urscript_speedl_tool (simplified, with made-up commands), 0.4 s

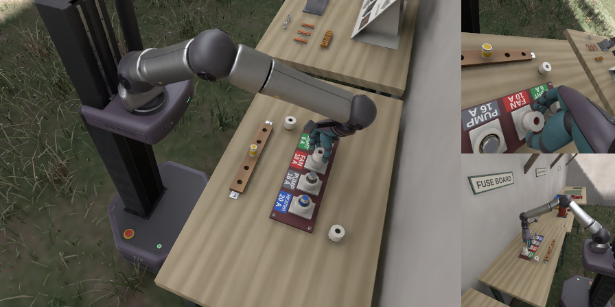R 263 776 602, 6 98 -21, -22 21 95, 43, tips 15 18 124, 24 76 126, 7 76 126, -10 40 66, -22 39 60. Base. Camera 848, 0 79 61, 100 0 0

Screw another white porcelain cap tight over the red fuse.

speedl(in_tool([0.000, -0.001, 0.003, -0.02, -0.44, -2.03]), a=5)
rq_move(139)
set_thumb([0.000, 0.000, 0.000])
set_index([0.000, 0.000, 0.000])
set_middle([0.000, 0.000, 0.000])
set_ring([0.000, 0.000, 0.000])
set_little([0.000, 0.000, 0.000])
set_base([0.000, 0.000, 0.000])
